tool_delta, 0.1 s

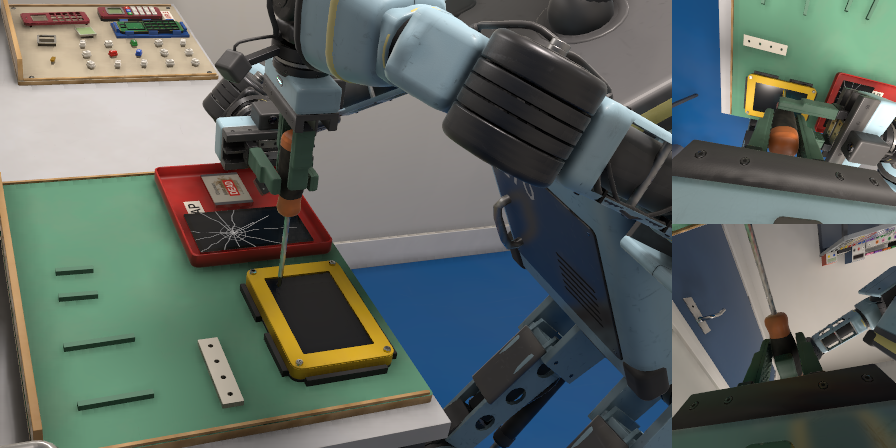R 13 491 897, 37 0 -93, 93 -1 37, 33. L 11 478 896, 1 100 -1, -36 1 93, 29. Base. Camera 708, 7 52 85, 99 -13 0

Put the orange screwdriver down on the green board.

R500500500500500500467 L499500500500500500471 B500500500
